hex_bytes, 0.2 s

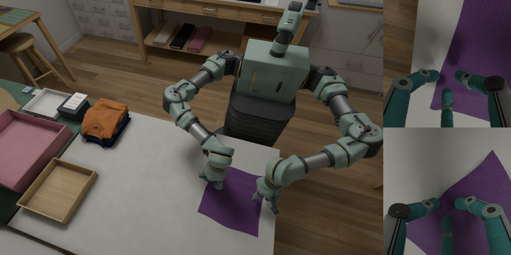R 89 828 320, -4 100 1, 100 4 -7, 28, tips 0 -22 146, 19 11 146, -20 11 147. L 290 827 253, 3 100 -2, -89 2 -46, 28, tips 0 22 147, 19 -11 147, -19 -11 147. Base. Camera 863, 0 81 59, 100 0 0

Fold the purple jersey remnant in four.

83B87D7F47CE7F56E7CD380080080080080080080080080076E7F67F37E97E68F5CCE800800800800800800800800800800800800
